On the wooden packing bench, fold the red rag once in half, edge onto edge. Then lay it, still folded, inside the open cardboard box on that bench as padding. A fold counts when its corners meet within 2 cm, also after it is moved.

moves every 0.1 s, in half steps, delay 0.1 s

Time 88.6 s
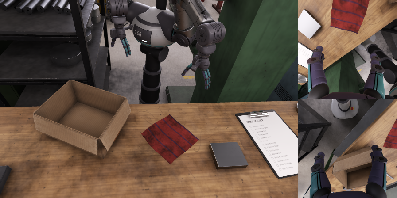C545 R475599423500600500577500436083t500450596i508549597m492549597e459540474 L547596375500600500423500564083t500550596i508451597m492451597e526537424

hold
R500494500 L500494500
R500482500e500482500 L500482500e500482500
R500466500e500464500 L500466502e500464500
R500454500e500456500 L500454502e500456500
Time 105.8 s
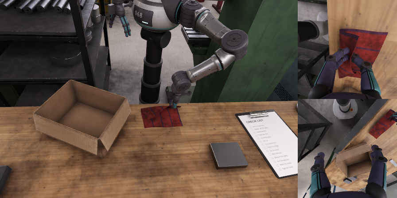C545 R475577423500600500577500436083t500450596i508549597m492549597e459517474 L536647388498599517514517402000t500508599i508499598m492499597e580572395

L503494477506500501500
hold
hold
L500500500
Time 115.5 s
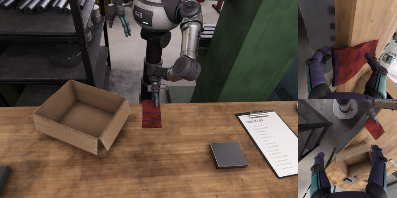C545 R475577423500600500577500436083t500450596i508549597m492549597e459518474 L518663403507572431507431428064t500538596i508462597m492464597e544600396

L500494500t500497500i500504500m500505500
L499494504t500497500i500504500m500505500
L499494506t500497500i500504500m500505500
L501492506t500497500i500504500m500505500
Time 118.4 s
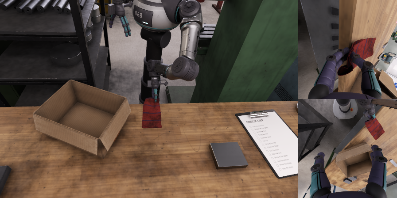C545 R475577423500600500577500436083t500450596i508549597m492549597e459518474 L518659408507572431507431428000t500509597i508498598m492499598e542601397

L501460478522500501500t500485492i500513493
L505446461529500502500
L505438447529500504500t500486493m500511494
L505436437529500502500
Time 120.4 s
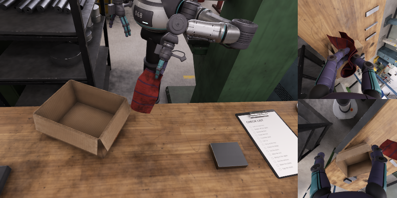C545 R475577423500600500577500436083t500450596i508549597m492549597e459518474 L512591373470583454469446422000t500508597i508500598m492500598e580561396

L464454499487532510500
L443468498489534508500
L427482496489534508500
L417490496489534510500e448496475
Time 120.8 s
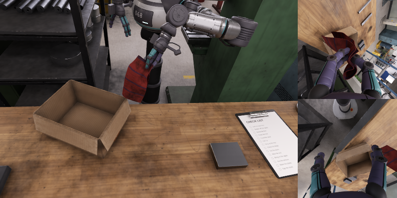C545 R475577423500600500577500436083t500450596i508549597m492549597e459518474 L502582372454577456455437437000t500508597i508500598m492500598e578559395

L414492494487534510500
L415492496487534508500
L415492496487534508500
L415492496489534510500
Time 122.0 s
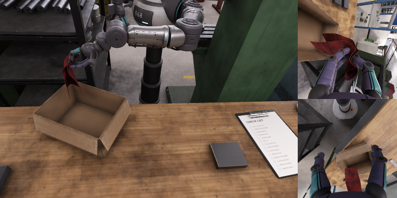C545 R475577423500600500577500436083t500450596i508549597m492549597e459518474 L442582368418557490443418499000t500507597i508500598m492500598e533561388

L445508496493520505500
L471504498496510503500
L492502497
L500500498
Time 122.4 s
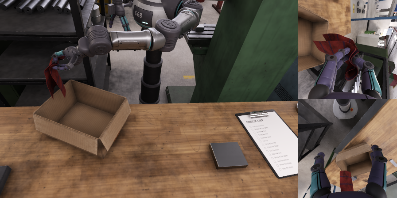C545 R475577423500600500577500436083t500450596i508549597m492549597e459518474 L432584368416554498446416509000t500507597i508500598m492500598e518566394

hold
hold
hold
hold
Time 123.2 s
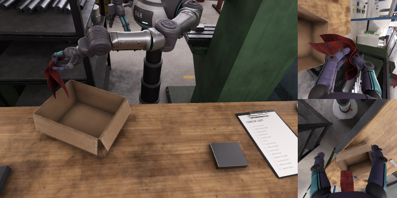C545 R475577423500600500577500436083t500450596i508549597m492549597e459518474 L432584368416554498446416509000t500507597i508500598m492500598e517566394

hold
hold
R500502500 L500502500
R500512500e500512500 L500512500e500514500
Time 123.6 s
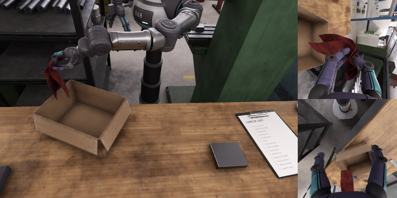C545 R475577423500600500577500436083t500450596i508549597m492549597e459518474 L432584368416554498446416509000t500507597i508500598m492500598e517566394

R500526500e500526500 L500524502e500528500
R500538502e500538500 L500536502e500540500
R500546502e500542498 L500546500e500546500
R500550500e500544498 L500550500e500546500
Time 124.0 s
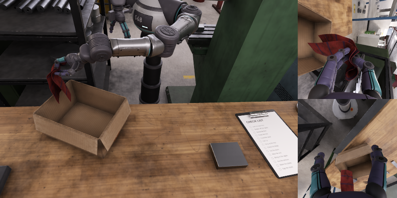C545 R475584423500600500577500436083t500450596i508549597m492549597e459523474 L432590368416554498446416509000t500507597i508500598m492500598e517571394

R502548500e500544498 L500548500e502544500
R502542500e500542500 L502542500e502542500
R500540502e500540500 L502540502e500542500
R500540502e500540500 L500540502e500540500
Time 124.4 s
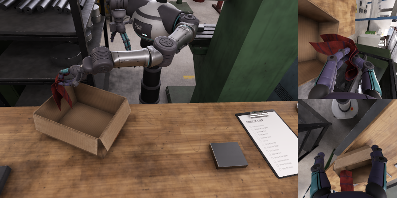C545 R475594423500600500577500436083t500450596i508549597m492549597e459532474 L432601367416554498446416509000t500507597i508500598m492500598e517581394

R500538500e500540500 L500538500e498540500
R500536500e500540500 L500536500e498538500
R500538500e500540500 L500538500e500538500
R500540500e500540500 L500538502e500540500
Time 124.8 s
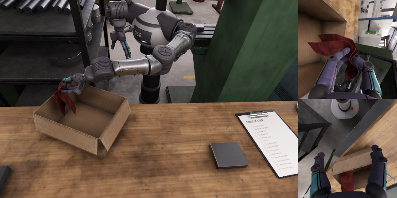C545 R475603423500600500577500436083t500450596i508549597m492549597e459541474 L432610367416554498446416509000t500507597i508500598m492500598e517590394

R500538502e500540500 L500538502e500540500
R500534502e500540502 L500534500e500538500
R500526500e501538504 L500526500e498532500
R500514500e500524502 L500514500e500520500
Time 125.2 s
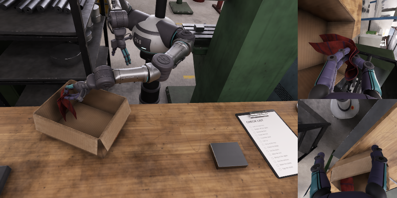C545 R475611423500600500577500436083t500450596i508549597m492549597e459550474 L432618368416554498446416509000t500507597i508500598m492500598e517599394

hold
hold
hold
hold
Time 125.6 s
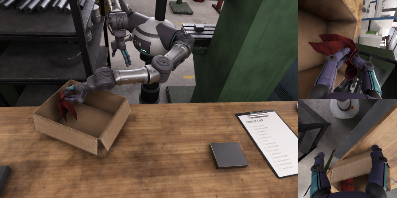C545 R475612423500600500577500436083t500450596i508549597m492549597e459553474 L432619368416554498446416509000t500507597i508500598m492500598e517601394

hold
hold
L540522494498500488500
L579546489498500474500
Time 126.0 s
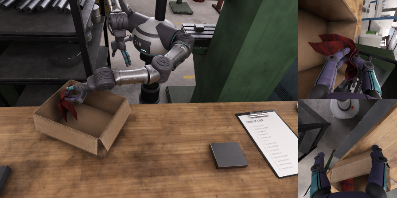C545 R474612423500600500577500436083t500450596i508549597m492549597e459553474 L433619367416554498446417509000t500507597i508500598m492500598e517601394

L589562487500500458500
L577570489499500448500
L563572491498500444500
L553570492498498446500
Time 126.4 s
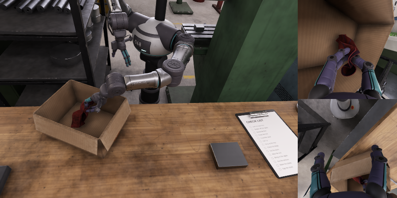C545 R474612423500600500577500436083t500450596i508549597m492549597e459553474 L451634365438579497421439510000t500507597i508500598m492500598e528601389

L542566494499498452500
L534560497498500458500
L524550499499500468500
L518540497499500478500
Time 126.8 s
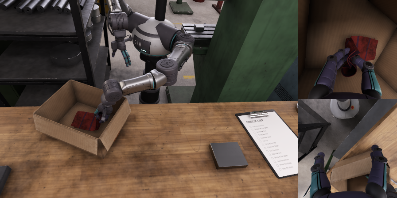C545 R474612423500600500577500436083t500450596i508549597m492549597e459553474 L460648364469595496405469509000t500508597i508500598m492500598e523602391

L512530498500500486500
L508520499501500490500
hold
L500504502
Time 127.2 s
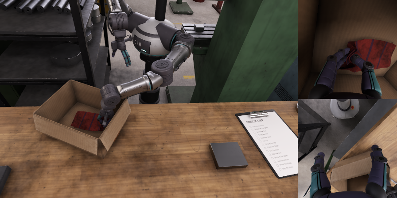C545 R475612423500600500577500436083t500450596i508549597m492549597e459553474 L463653363479598496403479509000t500507597i508500598m492500598e519604393

hold
hold
hold
L504498499497504492500
L510498499494510487500
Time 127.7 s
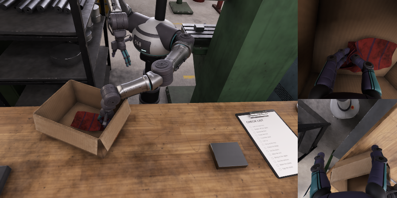C545 R475612423500600500577500436083t500450596i508549597m492549597e459553474 L463654363480598496402480509000t500507597i508500598m492500598e519604393

L514496498494512485500
L514496498494512485500
L510496499496510488500
L506496499497506492500
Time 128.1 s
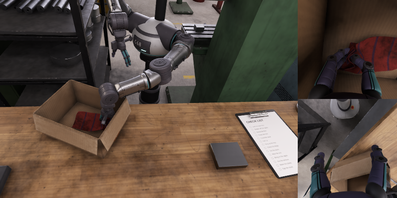C545 R475612423500600500577500436083t500450596i508549597m492549597e459553474 L466653363490599493402492519000t500508597i508500598m492500598e518603394

L504498499497502494500
hold
L502500500500500500500
hold
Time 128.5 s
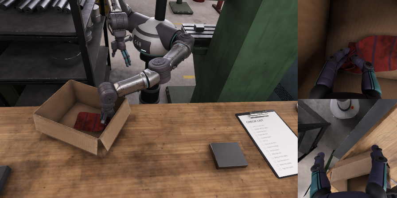C545 R474612423500600500577500436083t500450596i508549597m492549597e459553474 L466653363493599492402495520000t500508597i508500598m492500598e517603394

hold
L488476504504500516500
L475452506506498531500
L467444507508498539500
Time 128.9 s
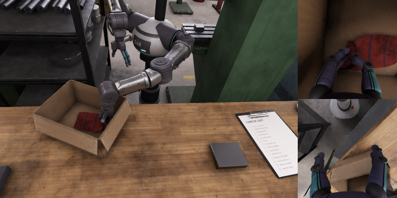C545 R474612423500600500577500436083t500450596i508549597m492549597e459553474 L464649363485599494403487520000t500507597i508500598m492500598e518602393

L461444510508500541500
L457444512508500541500
L455444512508500541500
L453446513508500541500
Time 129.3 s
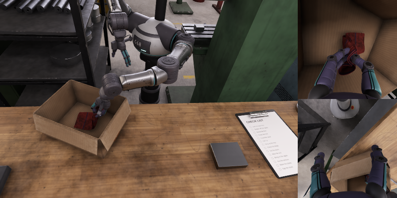C545 R474612423500600500577500436083t500450596i508549597m492549597e459553474 L455637365456590499411457518000t500507597i508500598m492500598e524599391

L449448513506500542500
L450450515506500542500
L450452515506502540500
L451458513505502536500
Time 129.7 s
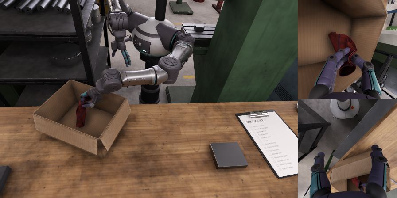C545 R474612423500600500577500436083t500450596i508549597m492549597e459553474 L444626368431572503429431515000t500507597i508500598m492500598e524599390

L451464513504500530500
L456474514503500524500
L461484512503500520500
L467494509502500514500
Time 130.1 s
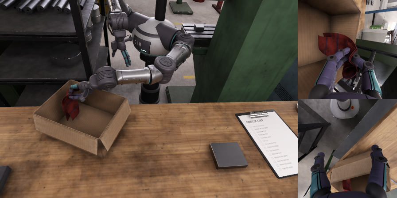C545 R474612423500600500577500436083t500450596i508549597m492549597e459553474 L434619371417556505445417514000t500507597i508500598m492500598e520600393

L471502508501500510500
L479506505501500506500
L486504504501500504500
L492502503
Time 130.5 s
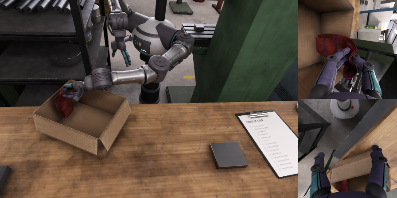C545 R474612423500600500577500436083t500450596i508549597m492549597e459553474 L428619372414550506451414513000t500507597i508500598m492500598e514602396

L498500500
hold
hold
hold
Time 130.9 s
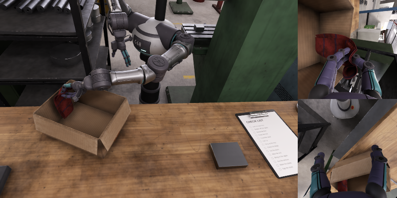C545 R474612423500600500577500436083t500450596i508549597m492549597e459553474 L427619372413550506451414513000t500507597i508500598m492500598e513602396

hold
L500498500
hold
L500498502
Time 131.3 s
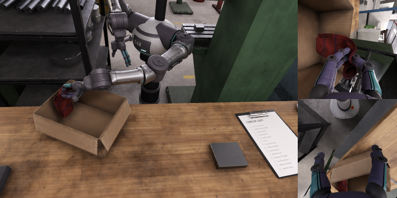C545 R474612423500600500577500436083t500450596i508549597m492549597e459553474 L427619372413550506451414513000t500507597i508500598m492500598e513602397

hold
hold
hold
hold
L523512495499500492500
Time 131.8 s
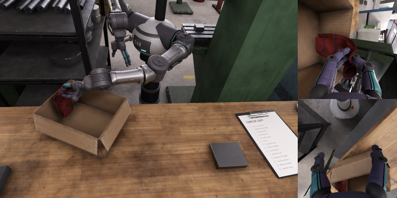C545 R474612423500600500577500436083t500450596i508549597m492549597e459553474 L427619372413550506451414513000t500507597i508500598m492500598e513602396

L549528487498500484500
L564536483495500477500
L568540484495500468500
L568544484494498460500
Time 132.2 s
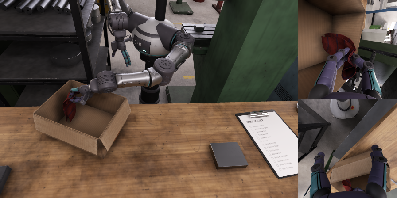C545 R475612423500600500577500436083t500450596i508549597m492549597e459553474 L436624370419559505442420515000t500507597i508500598m492500598e521603392

L566550482494498454500
L560554483493498452500
L553556486494498454500
L543554490494500458500
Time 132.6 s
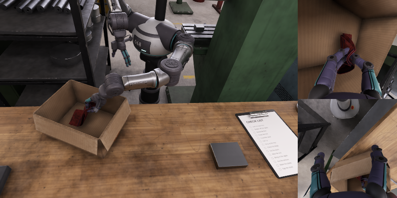C545 R475612423500600500577500436083t500450596i508549597m492549597e459553474 L451635366442582501420443516000t500507597i508500598m492500598e526601390

L537550491495500462500
L529544492494498471500
L521538495495498477500
L514528496497500482500
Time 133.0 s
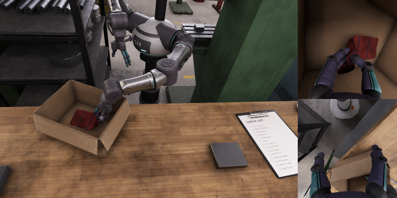C545 R474612423500600500577500436083t500450596i508549597m492549597e459553474 L459647364467594497407468517000t500507597i508500598m492500598e523602391

L508518497498500488500
L504510499499500494500
hold
hold
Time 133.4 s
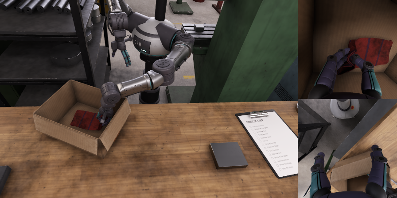C545 R474612423500600500577500436083t500450596i508549597m492549597e459553474 L462651364476597495404477518000t500508597i508500598m492500598e520603392

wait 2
L502500500t500489494i500508495m500508495
Lt500499498i500497499m500496499
L504502499t500510499i500484499m500483499
Lt500514500i500480500m500479500
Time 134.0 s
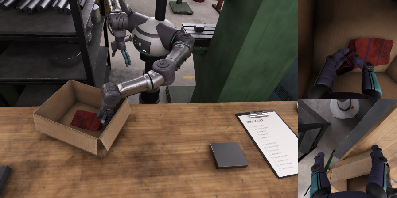C545 R474612423500600500577500436083t500450596i508549597m492549597e459553474 L462651364476597496404477517000t500508596i508498597m492498597e521603392

L502502500t500514500i500481499m500481499
L502500502t500508500i500489500m500490500
L504494501t500503500
L504488499i500499500
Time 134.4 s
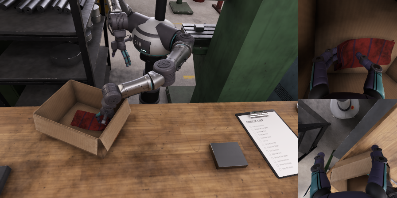C545 R474612423500600500577500436083t500450596i508549597m492549597e459553474 L463652364476597496404477517031t500522596i508479597m492479597e521603392

L504480499
L504472499
L502460500
L498448500
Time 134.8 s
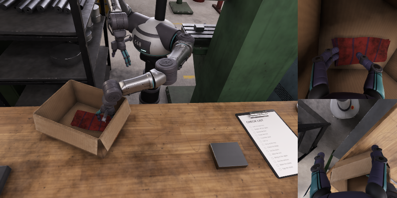C545 R475612423500600500577500436083t500450596i508549597m492549597e459553474 L463647363476597496404477518032t500522596i508479597m492479597e523601391

L494432503
L494418503
L496410501
L502408500
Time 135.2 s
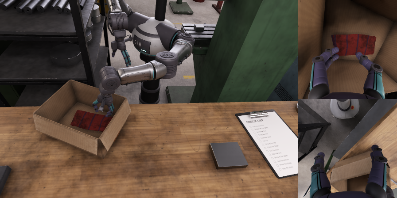C545 R474612423500600500577500436083t500450596i508549597m492549597e459553474 L462631363476597495404477517032t500522596i508479597m492479597e522594392

L524422501
L551440501
L575460499
L587474498
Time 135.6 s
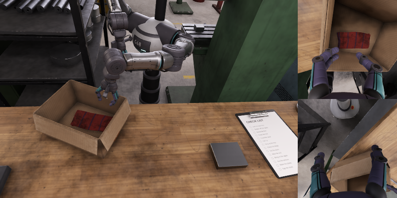C545 R474612423500600500577500436083t500450596i508549597m492549597e459553474 L470616364476597495404477518032t500522596i508479597m492479597e526586392

L577482499
L555488500
L526494500
hold
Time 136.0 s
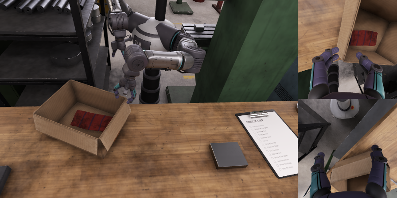C545 R475612423500600500577500436083t500450596i508549597m492549597e459553474 L484612363476597495404477517032t500522596i508479597m492479597e543584389

L500500500
hold
hold
hold
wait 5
